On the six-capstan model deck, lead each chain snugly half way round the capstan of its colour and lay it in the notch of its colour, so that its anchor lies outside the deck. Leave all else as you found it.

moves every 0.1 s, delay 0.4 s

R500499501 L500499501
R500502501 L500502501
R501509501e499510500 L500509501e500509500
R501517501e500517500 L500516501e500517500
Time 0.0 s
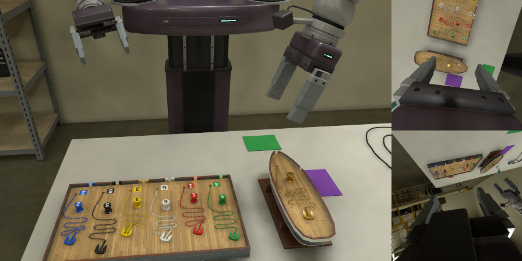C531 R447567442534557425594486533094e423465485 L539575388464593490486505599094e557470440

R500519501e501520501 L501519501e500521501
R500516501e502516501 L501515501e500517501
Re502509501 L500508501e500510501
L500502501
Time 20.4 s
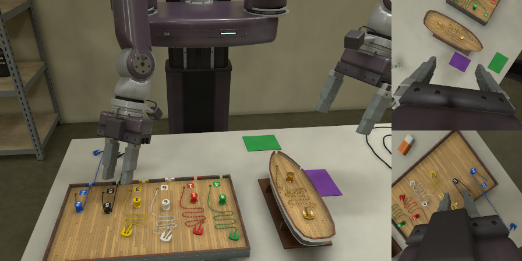C531 R460611377482588456407499536032e466497433 L568583389467593481461505592094e572478444

R504500488
hold
R500499500
hold
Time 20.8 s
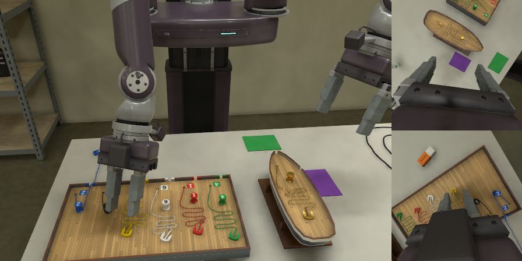C531 R465613360486588455404500529032e468503422 L568583389467593481461505592094e572478444

hold
R499507498500498500500
R498513496
R498515497
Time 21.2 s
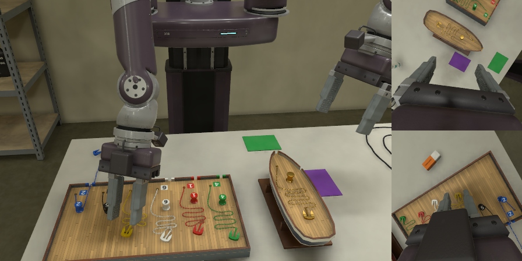C531 R467613355487588455404500527032e469505421 L568583389467593481461505592094e572478444

R499513499
R500509501499499500500
R500504501
hold
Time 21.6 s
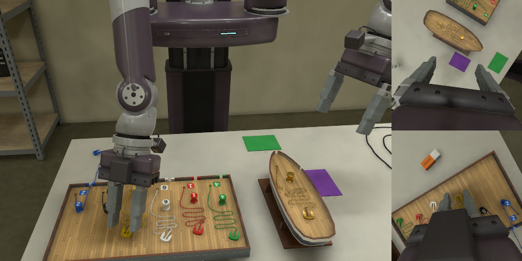C531 R466617353487588454403500526032e468508420 L568583389467593481461505592094e572478444

hold
R500499501500500500479
hold
hold
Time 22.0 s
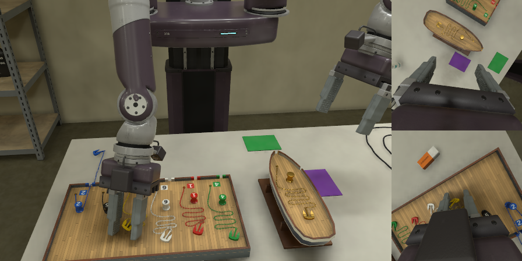C531 R466620353488588454403500525032e468512419 L568583389467593481461505592094e572478444

hold
R499498503
R501493504
R502488506
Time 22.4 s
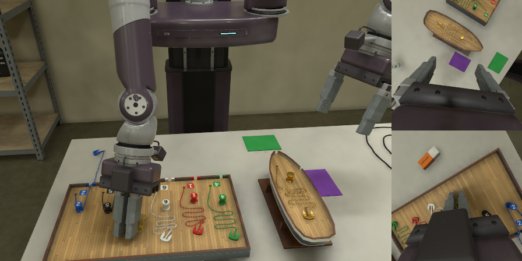C531 R467620353488588454403500525011e468512419 L568583389467593481461504592094e572478444

R504485506
R503486507
R502490505
R500496503
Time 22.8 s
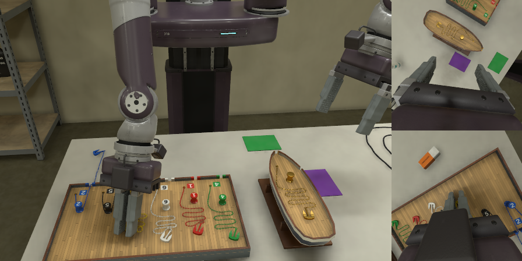C531 R467619353488588454403500525011e468511420 L568583389467593481461505592094e572478444

hold
hold
R499499502500500499515
hold
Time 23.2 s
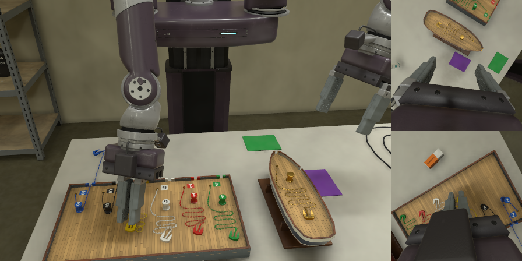C531 R468614355488588454403500525011e469506421 L568583389467593481461505592094e572478444

R499499502500500500500
hold
hold
R499502502500496500500
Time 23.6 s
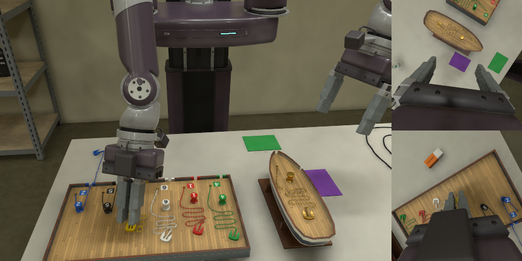C531 R468614355488588454403500525025e469506421 L568583389467593481461504592094e572478444

R499504502499492500500
R498506503499490500500
R498507503499490500500
R498509502500493500500
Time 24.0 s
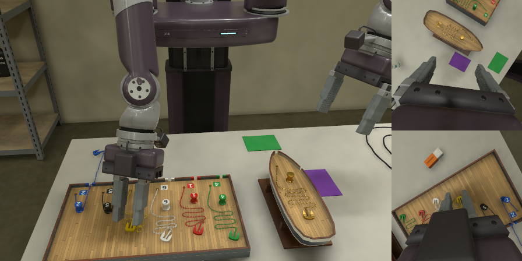C531 R468614355488588454403500524026e469506421 L568583389467593481461505592094e572478444

R499509501
R499507501
R500503501
hold
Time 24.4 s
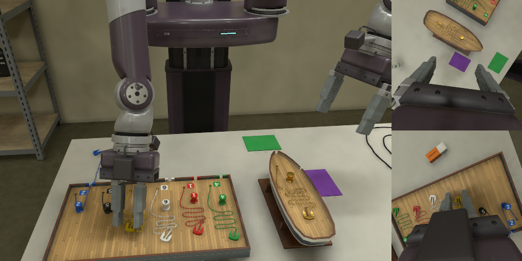C531 R468617356495588452401500511026e467508422 L568583389467593481461505592094e572478444

R499500502
R499500502499500500485
hold
R499500502500500500500
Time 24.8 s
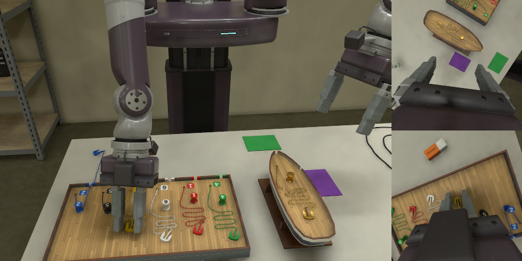C531 R468620356495588452400500510026e466511422 L568583389467593481461505592094e572478444

hold
R499499502
R501494503
R503488505
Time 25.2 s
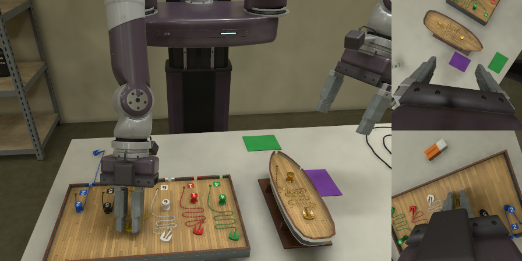C531 R468620356495587452400500510017e466512423 L568583389467593481461505592094e572478444

R504484507
R503485507
R502491505
hold
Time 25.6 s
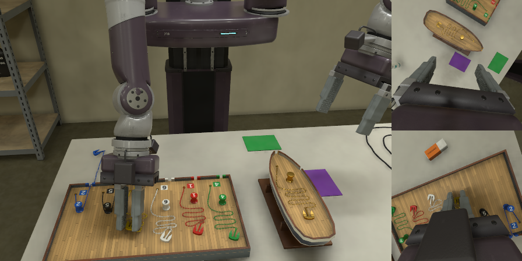C531 R468619356495588452400500510017e466511422 L568583389467593481461504592094e572478444

hold
hold
hold
hold
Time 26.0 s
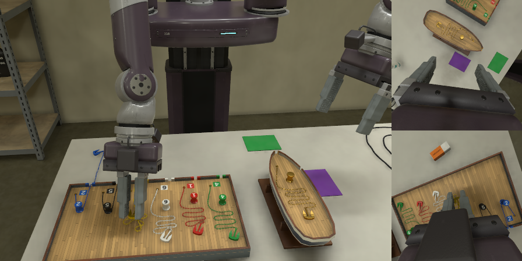C531 R470614358495588452400500510017e467505424 L568583389467593481461505592094e572478444

hold
R504499510
R507499520
R505500535501498500500
R500502546502497500500
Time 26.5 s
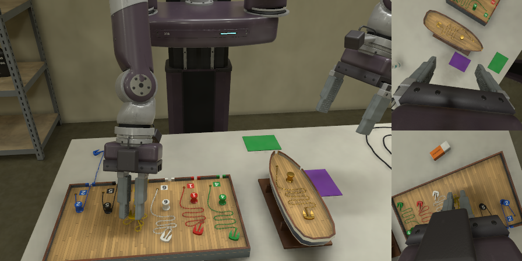C531 R470614358495588452400500510017e467505424 L568583389467593481461505592094e572478444

R495504553502496500500e493501542 Le500500499
R492505555502496500500
R493508555503495500500
R495510554504495500500
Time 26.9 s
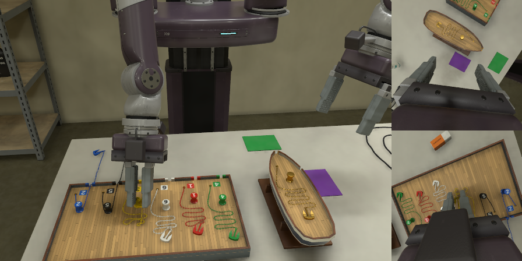C531 R472614367496588452400500508017e468504430 L568583389467593482461504592094e572478444

R496511551504495500500e495501527
R497510547503494500500e498495516
R499509544503494500500e499492504 Le500500500
R499509543503494500500e500493501 Le500501501
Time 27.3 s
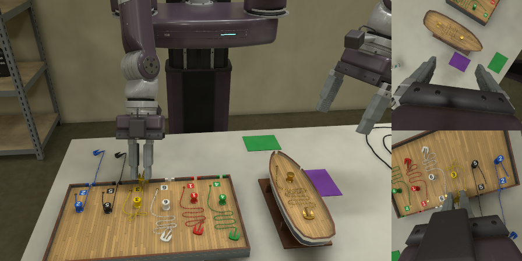C531 R470616389499589454400500502017e465505449 L568583389467593481461504592094e572478444

R499506537502496500500e501494499 Le500500501
R499505529e502497497 Le500502500
R499503521501499500500e502498495 Le500502500
R499502518
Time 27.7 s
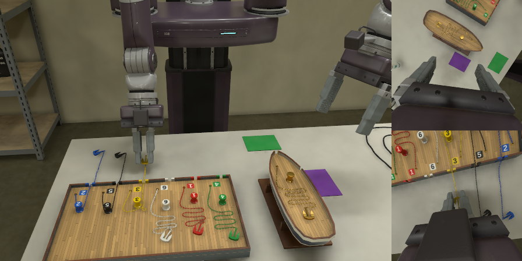C531 R469620406502591458400500495017e464503457 L568583389467593481461504592094e572478444

R499501513
R499500506
Re501500494 Le500501500
hold
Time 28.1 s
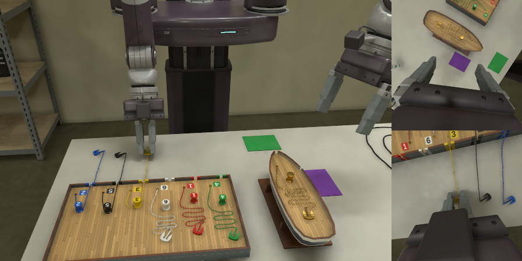C531 R469622420504591460400500490017e464501456 L568583389467593481461504592094e572478444

hold
hold
hold
R499501502
